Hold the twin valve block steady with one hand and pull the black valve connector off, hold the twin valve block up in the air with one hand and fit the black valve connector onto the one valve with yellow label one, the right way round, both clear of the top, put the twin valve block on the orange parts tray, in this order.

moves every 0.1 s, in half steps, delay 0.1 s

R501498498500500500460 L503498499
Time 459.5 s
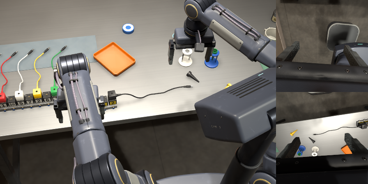C553 R551735450500600500401500487110e608686397 L469744399500600500599500513110e491684324

R492504499498506499460 L504506508502500501500
R476514502496514501460 L507516522506498500500
R458526504494522500500 L513528536512498502500
R445532506492528499500 L515534548516498503500
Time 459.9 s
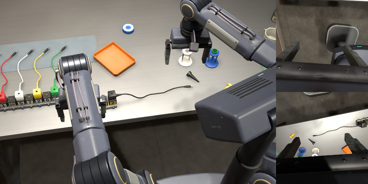C553 R547737451500600498400500495106e605686399 L470747402500600503599500514110e490683325

R439534506489532500460 L516538550516498503500
R438536508489534502460 L516538550516496502500
R440538507490536503472 L516540550518496502500
R443536505490534503500 L515538548518498502500
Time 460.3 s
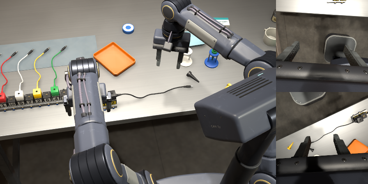C553 R534745453499599490402501519048e593692405 L473756414498599514599500516110e488683329

R445534506490534505500 L515538548518498504500
R447534507490534505500 L516538546518496504500
R449534505490534505500 L514536543518496502500
R451534506491532507500 L513534541516498502500
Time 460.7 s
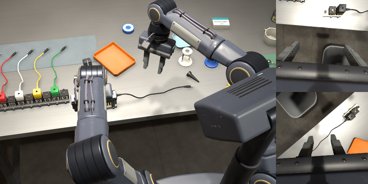C553 R522753455493598483410501544042e584699410 L476765424495596527598500518110e486682334

R453534507491532507500 L512534538516498503500
R455534507491534507500 L512536538518496504500
R456534506493536508500 L512536538518496504500
R458534504493534508500 L511534536518498504500
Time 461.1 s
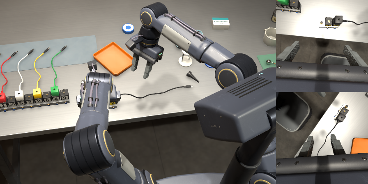C553 R511760457483596479424500565042e578705414 L478773433492592538598500521110e484682340

R460532505493532508500 L510534531518498504500
R459534507493534508500 L510536531518496504500
R464532506494534511500 L508534531516496503500
R466532505494534511500 L509532529516498503500
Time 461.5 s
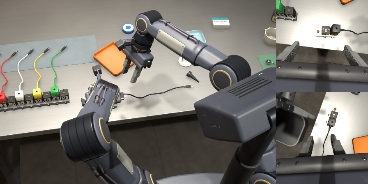C553 R501768458472594480443501582042e575709416 L480781441488586549597500523110e481683348

R471530505497532509500 L508530524515498505500
R473530505497532509500 L507528522515496505500
R477524505497528509500 L506526519516496503500
R482520504497524509500 L505522515514498503500
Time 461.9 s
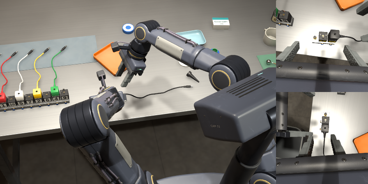C553 R495775460461591485464501593042e575710416 L481788446485580558597500525110e480684358

R489516502500518506500 L505514510510498501500
R496508501501510504500
L502498501
hold
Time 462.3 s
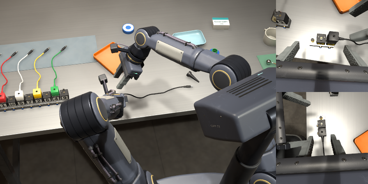C553 R492778461456589488475500597042e575709416 L482791448484577562597500526110e479685363

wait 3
R503496497 L503498497
L503496497
hold
L503498499
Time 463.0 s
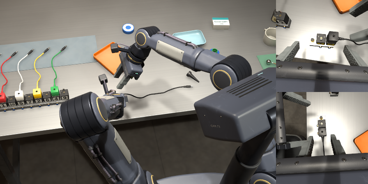C553 R492778460456589488475500597042e576709416 L482791448484577562597500526110e479685363

hold
L503500499
R499508497 L499516502503500503500
R495520496 L498538506509500505500
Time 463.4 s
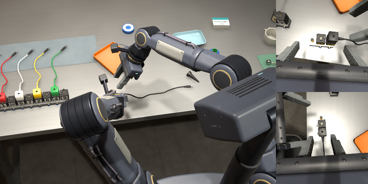C553 R492778460456589488475500597042e575709416 L482791448483576562597500526110e479685363

R493530495 L499550510511500504500
R487544495 L498556523518500504500e441558572
R479560493 L496564537523500506500e428582589
R477562492 L493556538520500503500e444576576
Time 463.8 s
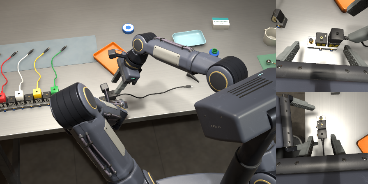C553 R490787460456589488475500597042e573712417 L481803452481569570597501526110e471693375

R483544494 L496534530e471548547
R493522495 L498512516
R499506496 L501502504
hold
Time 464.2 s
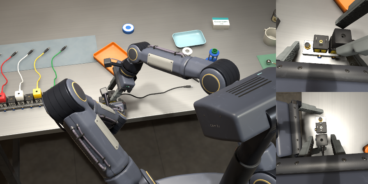C553 R486795459456589488474500597042e570717419 L480810458480564574597500526110e463704386

R501498498500500500460 L503500499500500500460
R503498499500500500460 L503498499500500500460
R503498499500500500460 L501498498500500500460
L501498498499500502460
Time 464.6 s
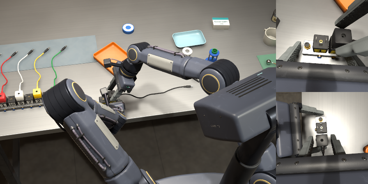C553 R486795459456589488474500597040e569717419 L480810458480564574597499526094e463704387

R503498499500500500467 L501498498500500500490
L503500499500500500490
L503498499499500502490
hold
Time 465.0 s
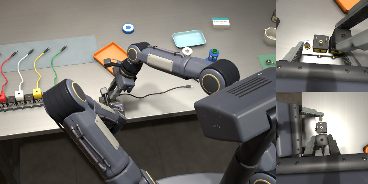C553 R486795459456589488474500597027e569717419 L480810458480564574597500526089e463704386

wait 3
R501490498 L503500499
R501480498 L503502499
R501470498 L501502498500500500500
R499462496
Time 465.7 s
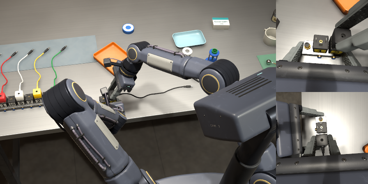C553 R486795459457590488475500597027e569717418 L480809458481564575597499526089e463704386

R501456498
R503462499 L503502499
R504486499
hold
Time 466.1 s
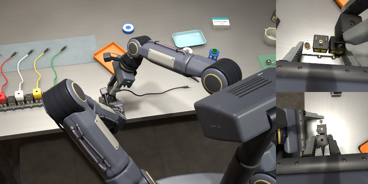C553 R486787459456589488474500597028e570714417 L480810458481564574597499526089e463704386

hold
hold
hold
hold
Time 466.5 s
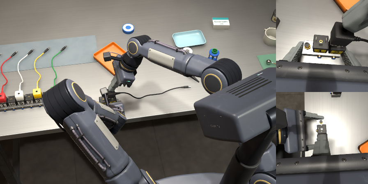C553 R486787459456589488475500597000e570714417 L480810458481564574597499526089e463704386

hold
R503498499500500500540
R503498499500500500540
R503498499500500500540
R503498499500500500540
R501498498500500500531
hold
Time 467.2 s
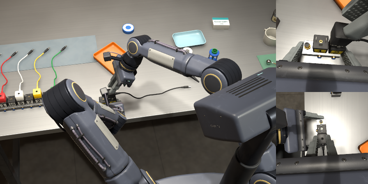C553 R486787459456589488474500597025e570714417 L480810458481564574597499526089e463704386

hold
hold
R503506499501500503500
R499518497501500504500
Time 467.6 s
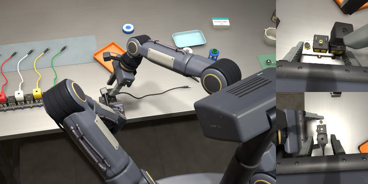C553 R486787459456589488474501597042e570714417 L480810458481564574597499526089e463704386

R499524497
R499522497499502504500
R499514497
hold
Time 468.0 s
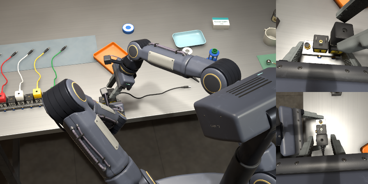C553 R485792459454588488475500597042e570716418 L480810458481564574597499526089e463704386

hold
R503498499502500501460
R503498499502500501460
R503498499500500500460
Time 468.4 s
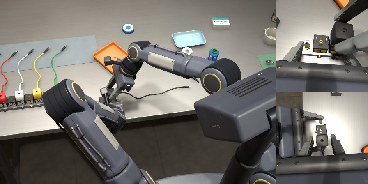C553 R485793459454588488475500597042e570716418 L480810458481564574597499526089e463704386

hold
hold
R503498499500500500472
hold
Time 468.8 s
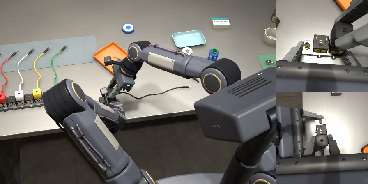C553 R485793459454588488475500597027e570716419 L480810458481564574597499526089e463704386

hold
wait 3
R501478496
R501462496
R501470498
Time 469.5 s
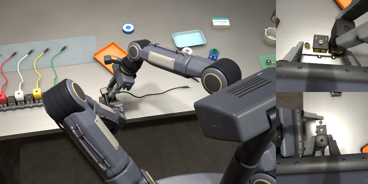C553 R485790459454588488475500597027e570715418 L480810458481564574597499526089e463704386

R503488499
hold
hold
R502486501500490500500 L503488499500502500500
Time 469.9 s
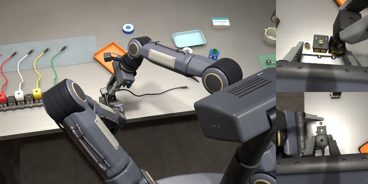C553 R485788459454588488475500597027e571714417 L480810458481564574597499526089e463704386

R502474501500482500500 L503476499500506500500
R503468499500486500500 L504468499502516501500
R501468496 L506466496500526500500e464496439
R502466494500496500500 L506464496500532500500e439514421
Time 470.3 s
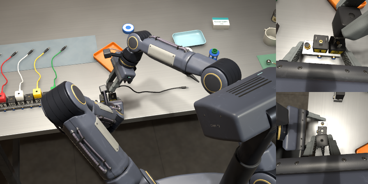C553 R485783459455588484467500594027e570715418 L480805458487565575598499517089e463701382

R503466492501496498500 L503462497502536501500e442520418
R502466494501496498500 L504464499502538501500e457518430
R500470494501496498500 L507466498502538501500e470514441
R500474494500496500500 L507468498502536501500e478512454
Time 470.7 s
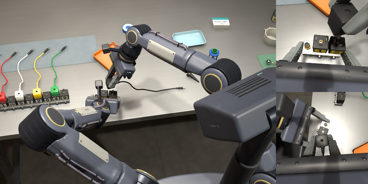C553 R485776458457589483464500593027e570714417 L481798458508565576600499490089e452704366

R500476494500496500500 L508472496502536501500e485508463
R502476494500496500500 L510474497500536500500
R500480494501496498500 L508476496500538500500
R499482496501496498500 L509478499500538500500
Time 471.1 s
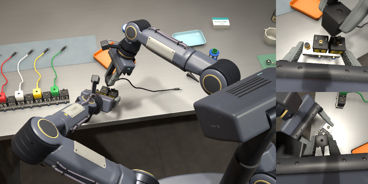C553 R485771457458589482461500592027e569714416 L482793457528565571593500463089e449705358

R499486496501496498500 L508480496501536498500
R501490496500496500500 L510482497503536499500
R501492496500496500500 L510484495502536501500
R503494497500496500500 L512486496500536500500
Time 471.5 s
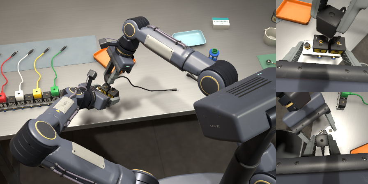C553 R484768457459589481459501591027e568715416 L484789457547564561579500439089e448706357

R503496497502496501500 L511488498500536500500
R503498497503496499500 L511490498500536500500
R506502496501496498500 L511490498500536500500
R506504496 L510492497500532500500
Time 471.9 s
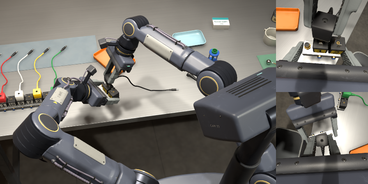C553 R484768456460590481456500590027e567716416 L486788456562564545559500420089e449707363

R508504496500498500500 L510496497500526500500
R506502496 L508496496500516500500e508500524
hold
hold
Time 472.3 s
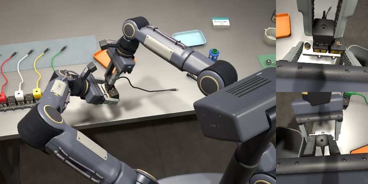C553 R485769456461590480455500589027e567716416 L487787456568564534545500411089e450707369

L501498498
hold
R503500499
R502502501
R502504501
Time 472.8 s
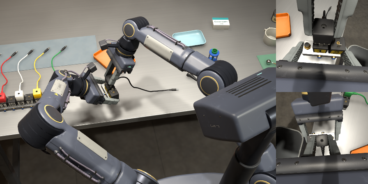C553 R485769456461590480455500589027e567716416 L487787456568564535546500411089e450707369

R503506499
R501510496
R501512496
R503510499
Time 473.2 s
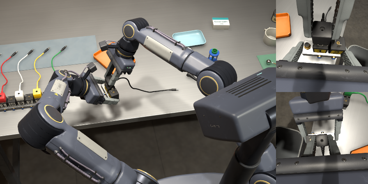C553 R485771456461590480455500589027e567716417 L487787456568564535546500411089e450707369

hold
hold
R503504497
hold
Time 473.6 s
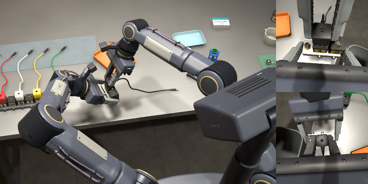C553 R485772456461590480454500589027e567716417 L487788456568565535546499411089e450707369

hold
hold
R503512499
R503522499 L503494499503500499500e504496506
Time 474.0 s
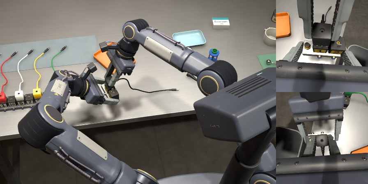C553 R485772456461590480454500589027e568716417 L487788456568565535546499411089e450707369

R503528497 Le508494507
R503530497501500498500
R503532497 Le508494503
R503530499 L503484499503500497500
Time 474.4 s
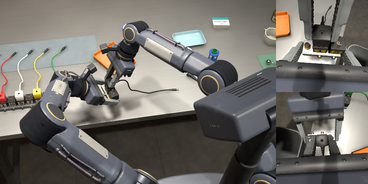C553 R485774456460589480454500589027e568716417 L487789456568565535546499411089e451707371

R503516499 Le509492503
R503500499 L503482499503500499500
R503488497 L503484499
R503482497 Le507494505
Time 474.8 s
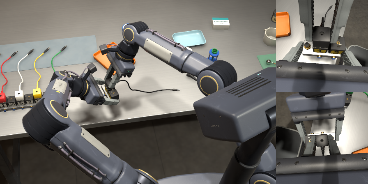C553 R485774457461590480454500589027e568717417 L487788456568564535546499411089e453705372

R501484496
hold
hold
hold
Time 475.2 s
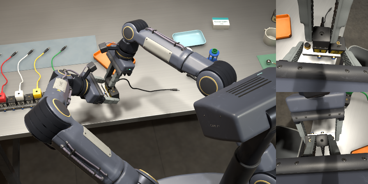C553 R485773456462590480454500589027e567716417 L487786456569564535546500411089e455704372

R503492497499500502515
hold
hold
hold
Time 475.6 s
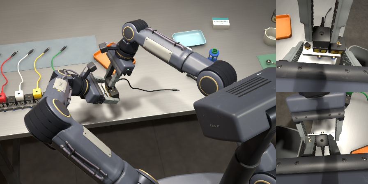C553 R485773456462590480454500589027e567716417 L487786456568564535546500411089e455704371

hold
R503500499
R504494499
R510474501
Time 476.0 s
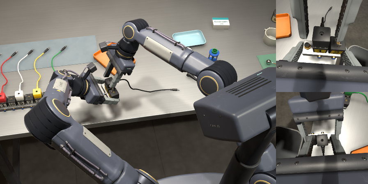C553 R485772456461590480454500589042e567716417 L487787456568564535546500411089e455704372

R520450503
R536428506
R551422505 L502496505
R564432504 L503492529e509504529
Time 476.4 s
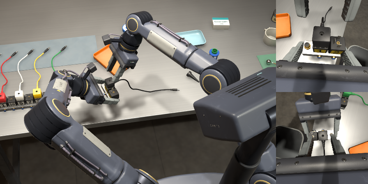C553 R489762457461590480454500589042e570713416 L487787456568564535546500411089e455704372

R563452501 L502492554501498498500e518506551
R538478501 L503494575e525514568
L501500587502496501500e530520578
L501502594502494501500e536524585
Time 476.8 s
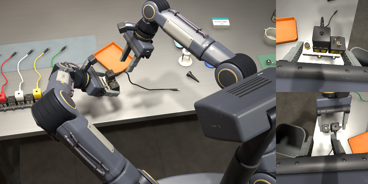C553 R500752458461590480454500589042e578706414 L487787467569564536546499411089e458706381

L503502594e540530584
L504504592500496500500e533542580
L502510592500494500500e527552573
L501514594502492501500e528560576
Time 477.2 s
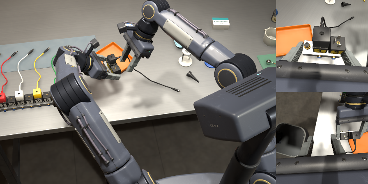C553 R500752458461590480454500589042e578706414 L488788487567564537549499413089e466712399

L502520590502494501500
L502528590502492501500
L499538580500492500500
L499540557500492500500
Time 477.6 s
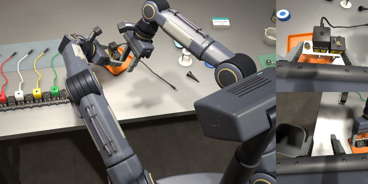C553 R500752458461590480454500589042e578706414 L488794508565564540553500415089e472727414

L501534534502492501500
L501518515
hold
hold
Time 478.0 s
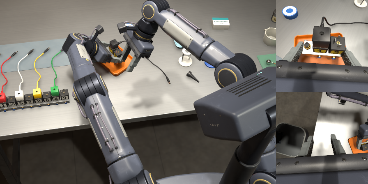C553 R500752458461590480454500589042e578706414 L488801517563564543556500417089e474738420

hold
hold
hold
hold
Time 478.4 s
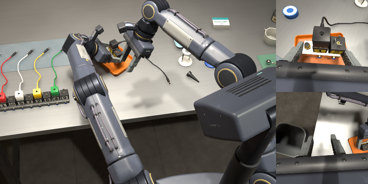C553 R500752458461590480454500589042e578706414 L488801517563564543556500417089e474738420

hold
L501520496
L501540496498500499500
L501538496
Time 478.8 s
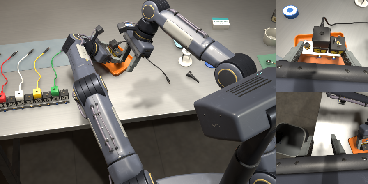C553 R500752458461590480454500589042e578706414 L488803517563564543556500417089e474739421

L501520498
hold
R503498497 L501502496
hold
